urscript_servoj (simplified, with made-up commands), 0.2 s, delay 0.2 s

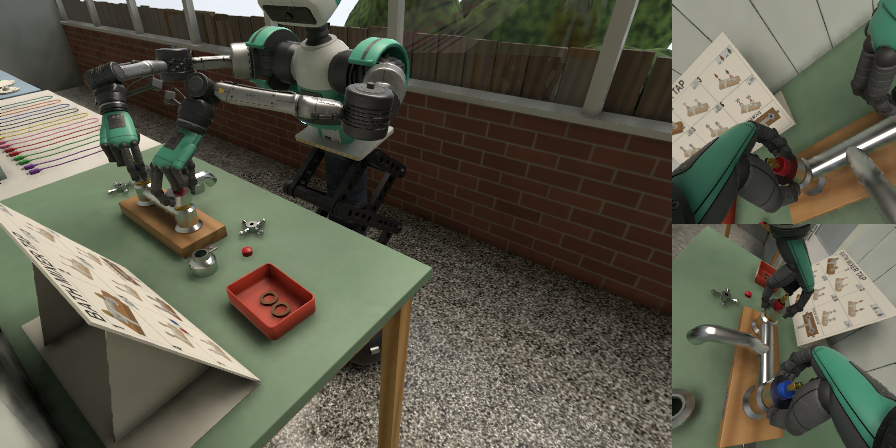R joints 104 38 -84 77 106 -65 -26, 616 -91 964, 0 -1 -100, 44 90 0, 39, tips 15 19 125, 24 73 126, 6 73 125, -10 43 56, -22 42 51. L joints 104 35 -84 94 59 -81 65, 617 89 964, 0 0 -100, -100 -8 0, 39, tips 15 -19 124, 24 -73 126, 7 -73 125, -10 -42 56, -22 -42 51. Torso joints 185. Base. Camera 942 839 1380, -61 -56 -56, -66 75 -4
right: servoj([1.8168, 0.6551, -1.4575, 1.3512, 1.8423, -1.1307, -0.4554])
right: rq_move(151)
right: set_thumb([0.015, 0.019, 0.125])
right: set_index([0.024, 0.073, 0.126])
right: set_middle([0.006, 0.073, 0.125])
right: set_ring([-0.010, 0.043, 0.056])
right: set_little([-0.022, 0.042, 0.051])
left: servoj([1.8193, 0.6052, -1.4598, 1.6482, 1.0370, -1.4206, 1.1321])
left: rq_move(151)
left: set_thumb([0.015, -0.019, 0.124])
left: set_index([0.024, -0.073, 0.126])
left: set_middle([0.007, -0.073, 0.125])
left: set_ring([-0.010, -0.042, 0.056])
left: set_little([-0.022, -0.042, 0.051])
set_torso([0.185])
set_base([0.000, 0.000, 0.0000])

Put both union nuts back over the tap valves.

right: servoj([1.8252, 0.6579, -1.4676, 1.3635, 1.8208, -1.1234, -0.3973])
right: rq_move(190)
right: set_thumb([0.017, 0.035, 0.121])
right: set_index([0.024, 0.066, 0.124])
right: set_middle([0.005, 0.065, 0.123])
right: set_ring([-0.010, 0.042, 0.056])
left: servoj([1.8117, 0.6182, -1.4532, 1.6515, 1.0476, -1.3890, 1.0785])
left: rq_move(190)
left: set_thumb([0.017, -0.035, 0.121])
left: set_index([0.023, -0.063, 0.124])
left: set_middle([0.007, -0.067, 0.124])
left: set_ring([-0.011, -0.043, 0.056])
